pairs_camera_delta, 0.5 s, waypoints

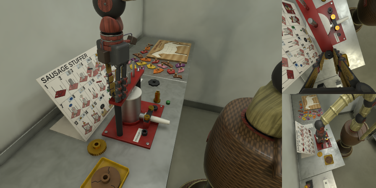R -86 -5 575, -2 82 58, 77 38 -51, 30. Camera 560, 2 -81 -58

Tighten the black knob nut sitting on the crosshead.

position x=+4 y=+0 z=+2 rotation rx=-0.9 ry=+50.5 rz=+34.7 grip=-8
